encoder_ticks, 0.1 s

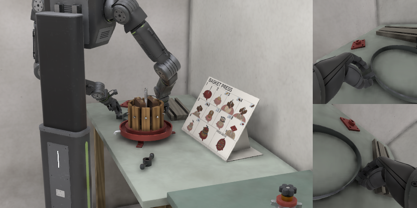R joints 19 34 -60 70 22 -22 30, 458 -193 18, -1 3 -100, 93 36 0, 8, tips 13 29 104, 19 50 105, 7 50 106, -8 35 48, -18 34 43. L joints -3 11 -48 80 -36 -40 103, 378 12 32, 16 -41 -90, -93 -37 0, 28, tips 13 -19 105, 20 -60 105, 5 -60 105, -8 -34 56, -18 -33 51. Torso joints 921. Base. Camera -1662 -1203 847, 86 42 -31, 44 -90 1
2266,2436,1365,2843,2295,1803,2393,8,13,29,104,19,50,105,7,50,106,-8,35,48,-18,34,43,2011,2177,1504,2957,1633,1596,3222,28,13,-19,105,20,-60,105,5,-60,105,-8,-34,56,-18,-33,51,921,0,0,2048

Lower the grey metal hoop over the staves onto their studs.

2266,2437,1366,2847,2295,1801,2394,0,16,52,95,18,38,101,5,38,100,-8,36,47,-18,35,42,2019,2166,1500,2912,1606,1619,3255,28,13,-19,105,20,-59,106,5,-60,105,-8,-34,56,-18,-33,51,921,0,0,2048
